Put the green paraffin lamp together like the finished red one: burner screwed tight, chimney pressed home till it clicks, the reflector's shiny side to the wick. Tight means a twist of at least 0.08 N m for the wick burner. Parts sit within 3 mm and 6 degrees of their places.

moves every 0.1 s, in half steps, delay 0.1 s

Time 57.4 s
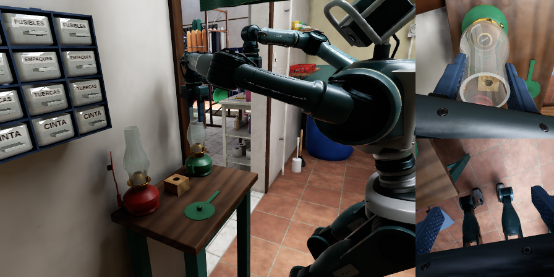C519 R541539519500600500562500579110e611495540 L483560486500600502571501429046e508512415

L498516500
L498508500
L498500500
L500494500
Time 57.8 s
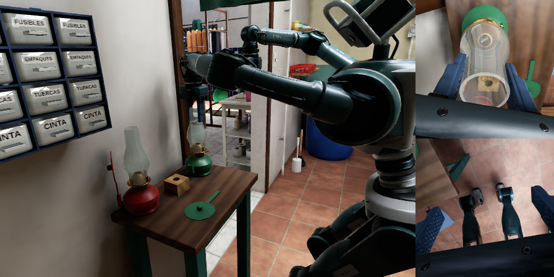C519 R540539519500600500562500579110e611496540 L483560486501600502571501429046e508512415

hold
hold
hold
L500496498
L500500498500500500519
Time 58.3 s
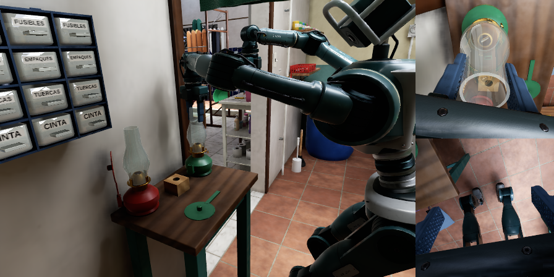C519 R540539520500600500562500579110e611496540 L482560486501600502571501429046e508512415

hold
hold
hold
L500498502
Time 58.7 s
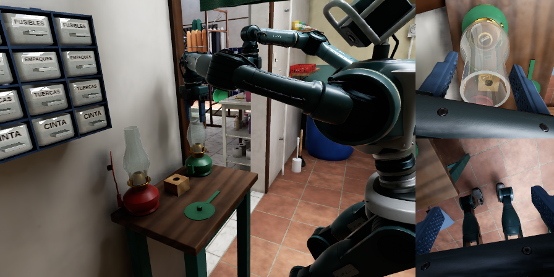C519 R540539519500600500562500579110e611496540 L482560486501600502571501429065e508512415

L500472500e507482507
L500442500e512470512
L500420500e517464515
L502412500
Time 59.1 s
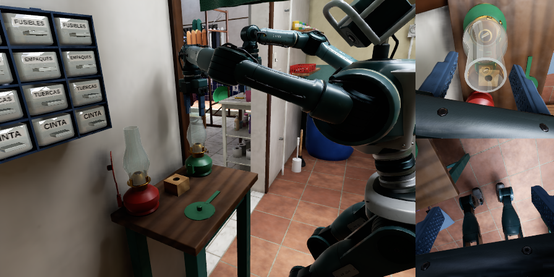C519 R540539519500600500562500579110e611495540 L482549486501600502571501429065e511507417

L502424489502498498500
L504448475503498495500
L506486454509500492500
L511520439514500489469
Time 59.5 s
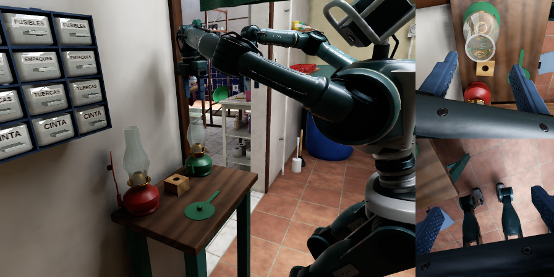C519 R540539520500600500562500579110e611495540 L483538480504600505571501430065e511503412

L513544428516498485500
L514554422516498485500e481536388
L514558422516498485500e492540388
L514558420516498485500e499546392
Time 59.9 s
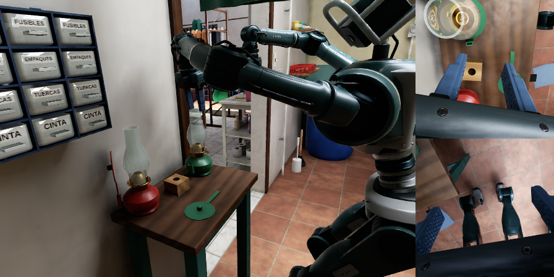C519 R540539520500600500562500579110e611496540 L486549464514598517572502431036e506511387

L508558421516500485500e506550399
L506558422514500485500e514546408
L504560420512498486500
L502560420512498488500
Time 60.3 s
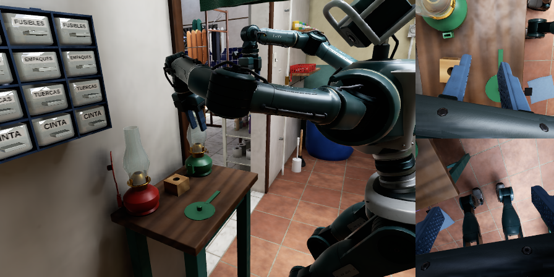C519 R540539519500600500562500579110e611496540 L487561447523593527573502432034e509521367

L500560423512500488500
L498560423512500488500
L495562426512500488500
L489562429514498485500
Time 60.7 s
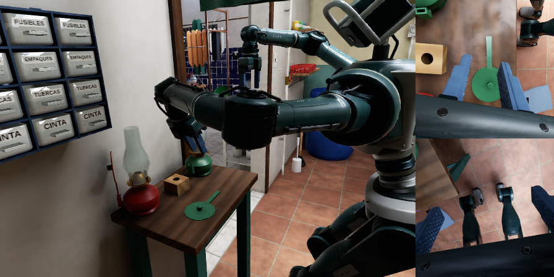C519 R540539519500600500562500579110e611496540 L486575430531588536574502432034e515530352

L482564434517498483500
L476568437519498482500
L473568442519498482500
L473564444519498482500
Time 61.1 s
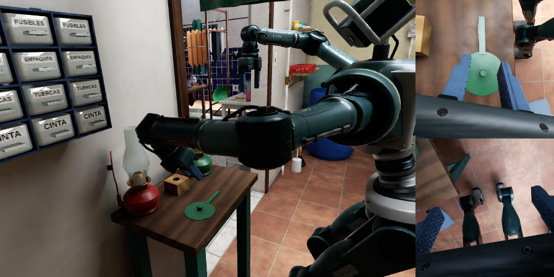C519 R540539519500600500562500579110e611496540 L481589417541577548575501434034e519535347

L477554451517500483500
L481542463514500487500
L490524481
L497508494502500498500
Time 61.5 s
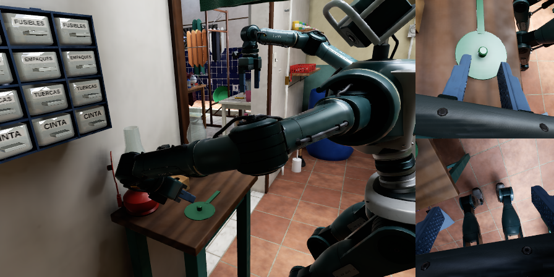C519 R540539519500600500562500579110e611496540 L477598409548568556575501434034e517538350

L500500500
hold
L500502502
L508514511e500494500
L518528519498498502500
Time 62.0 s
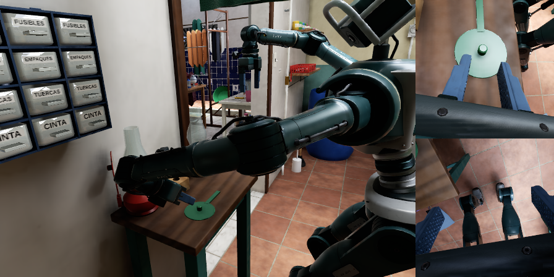C519 R540539519500600500562500579110e611496540 L477599409548568556575501434034e516538350

L523536526
L525540528
L523538528
L521532525500498502500
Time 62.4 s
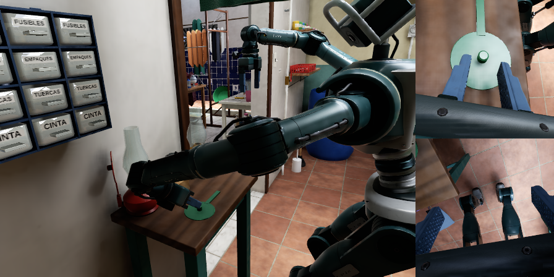C519 R540539519500600500562500579110e611495540 L482607415547569555576501435034e516539351

L518524519
L512516512
L505508507
hold
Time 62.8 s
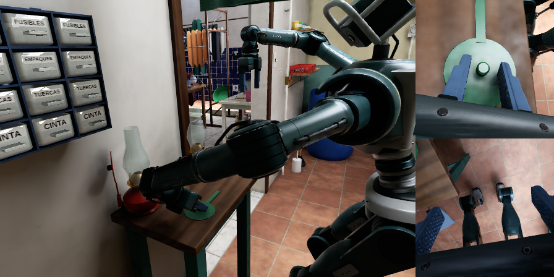C519 R540539519500600500562500579110e611495540 L486611418546569556576502435034e516540351

L500500500
L500500500500500500466
hold
hold
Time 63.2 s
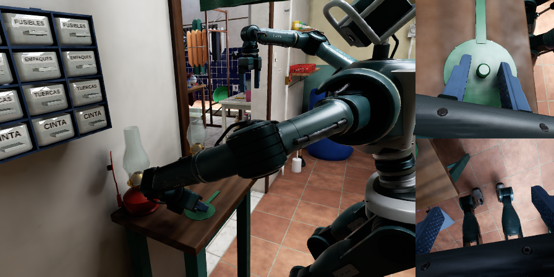C519 R540539519500600500562500579110e611495540 L486611418546569556576502435026e516540351

hold
hold
hold
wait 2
L500474500
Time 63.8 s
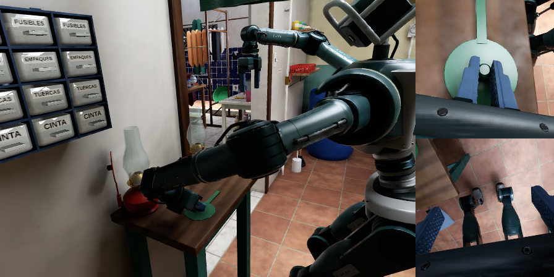C519 R540539519500600500562500579110e611495540 L486611418546569556576502435014e516540351

L500446500498498498500
L497430505495490495500
L496432511494482487500
L493446520488468478500
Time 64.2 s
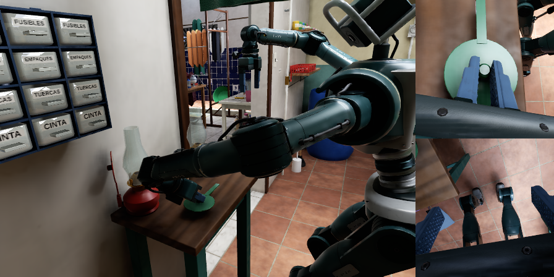C519 R540539519500600500562500579110e611495540 L485600419545569556580498439014e519538347

L494460525484456468500
L493470530483448464500
L492474532483446460500
Re502500500 L492476532482446457500e497490505
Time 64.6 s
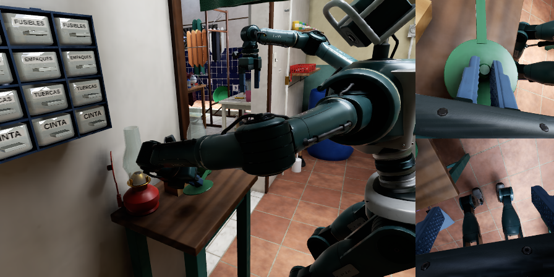C519 R540539519500600500562500579110e611495540 L484592425541566563591472470014e519537346

L492476532481446455500
L491476530484448456500
L491478530483448454500
L492476532485448452500
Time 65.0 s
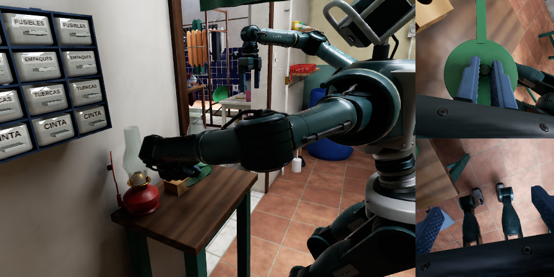C519 R540539519500600500562500579110e611495540 L482587431536561570580441510014e519535347

L492476532487450452500
L492476532487452450500
L491476530489452449500
L491476530491452449500
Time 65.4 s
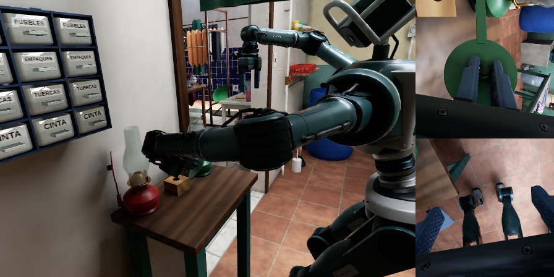C519 R540539519500600500562500579110e611495540 L480582438531556577544420541014e518535348

L491476530490452447500
L492476532490454445500
L492476532492456445500
L491476530494456444500e497490507
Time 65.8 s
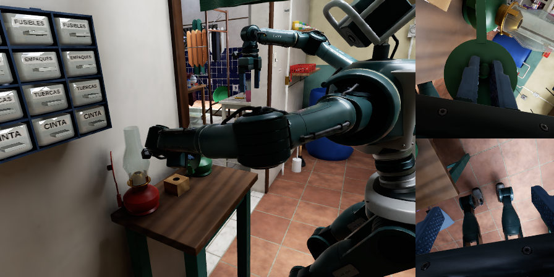C519 R540539519500600500562500579110e611495540 L478576445525550583493416553014e518534349

L491474528496456444500e497492505
L491474530497458442500e497498505
L491476530497460442500e495504505
L491480530498464443500e495506505
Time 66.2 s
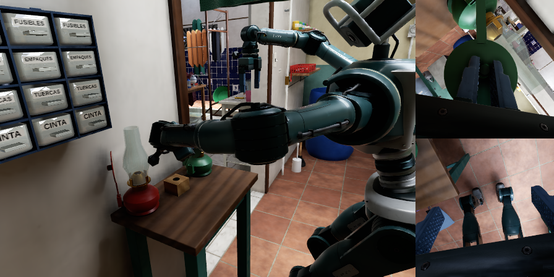C519 R540539520500600500562500579110e611496540 L476571451518543588443432545014e517533350

L493486526498466447500e494510503
L494496521500474457500e494512503
L496504513500482469500e496510503
L499504506501490484500e498506500
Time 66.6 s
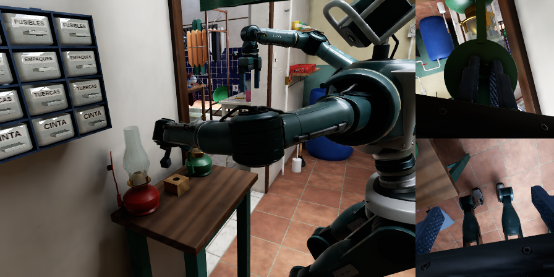C519 R540539519500600500562500579110e611496540 L475569457513538591415458530014e516535351

L500502502
hold
hold
L496508501
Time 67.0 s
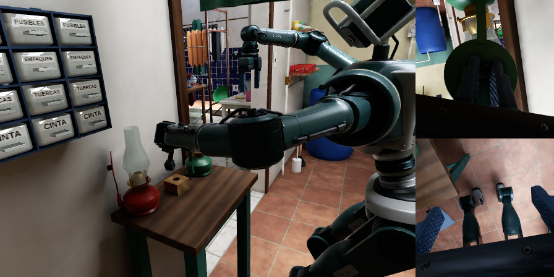C519 R540539519500600500562500579110e611496540 L475570457512537592412461528014e516536351

L496516501
Re500500502 L496516501e498512502
L498510498e500510500
L499506496e502508500
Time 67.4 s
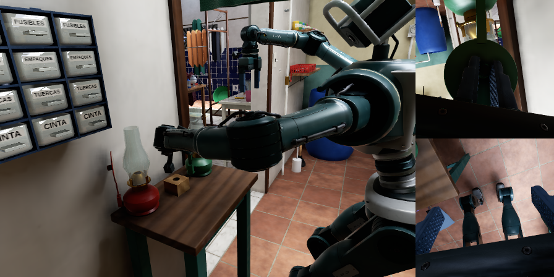C519 R540539519500600500562500579110e611496540 L474572457512538592412461528014e516537351

L499502494e502506498
L499504492e505508495
L501502494498500500500
L502502498496500499500
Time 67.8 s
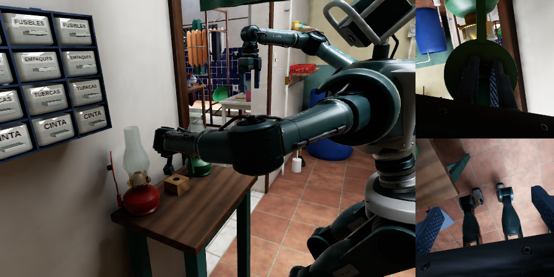C519 R540539519500600500562500579110e611496540 L474573456512538592412461528014e516539351

L500500502492500499500
L500496512482500499500
L498494525473500497500
L496494533467500496500
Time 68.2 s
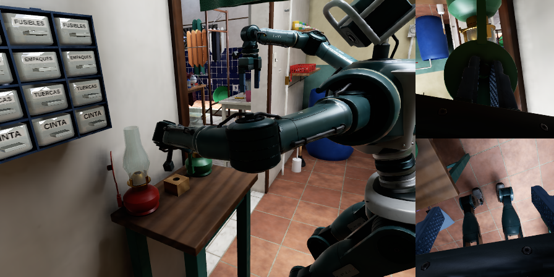C519 R540539519500600500562500579110e611496540 L474572459513548587412466532014e514537354

L494496534467500496500
L494498532471498497500
L495500527475498498500
L495498517484498501500
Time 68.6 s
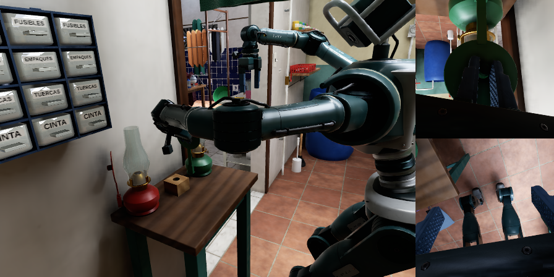C519 R540539519500600500562500579110e611496540 L473572466515566574411477539014e509532364

hold
L498500500
hold
hold
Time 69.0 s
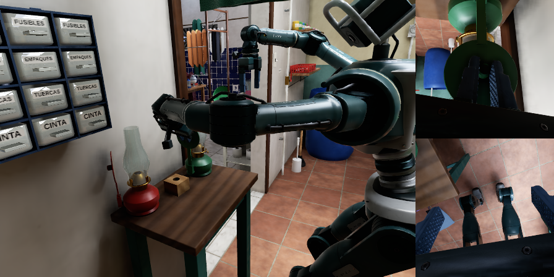C519 R540539519500600500562500579110e611496540 L473572466514568572410478539014e508531366

L499508506494498501500
L500518510488496500500
L499520508490494502500
L500518502498492500500
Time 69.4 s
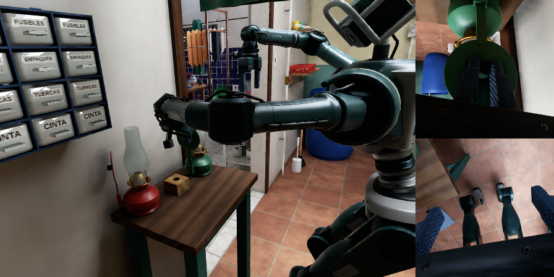C519 R540539520500600500562500579110e611496540 L473575468513572568410480538014e507531368

L500512500500494500500
L500508500
hold
L500502500500500500520
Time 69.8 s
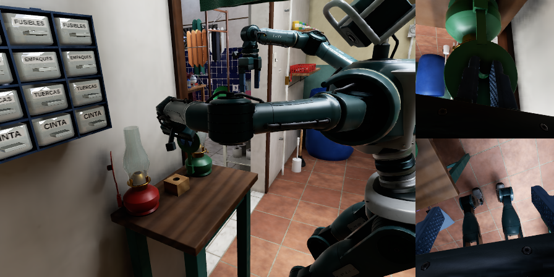C519 R540539519500600500562500579110e611496540 L473577468511572568408481535014e507531368

hold
hold
hold
hold
